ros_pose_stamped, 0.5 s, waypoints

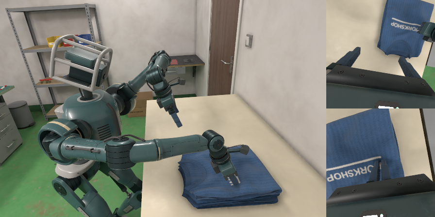R 681 -54 876, 41 17 -90, 39 -92 1, 7. L 426 69 1047, 36 17 -92, 39 -92 -1, 110. Base. Camera 654 -660 1467, -33 83 -44, 94 35 -6
right_pose: {position: {x: 0.6812, y: -0.0542, z: 0.8759}, orientation: {x: -0.954, y: -0.195, z: -0.223, w: 0.041}}
right_gripper: {position: 0.0069}
left_pose: {position: {x: 0.4257, y: 0.0689, z: 1.0468}, orientation: {x: -0.960, y: -0.195, z: -0.195, w: 0.047}}
left_gripper: {position: 0.1098}
base: {forward: 0.0000, left: 0.0000, turn_left: 0.000}

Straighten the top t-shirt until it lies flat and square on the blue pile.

right_pose: {position: {x: 0.6706, y: -0.0619, z: 0.9090}, orientation: {x: -0.954, y: -0.195, z: -0.223, w: 0.041}}
right_gripper: {position: 0.0113}
left_pose: {position: {x: 0.4256, y: 0.0690, z: 1.0467}, orientation: {x: -0.960, y: -0.195, z: -0.195, w: 0.046}}
base: {forward: -0.0001, left: 0.0003, turn_left: 0.000}
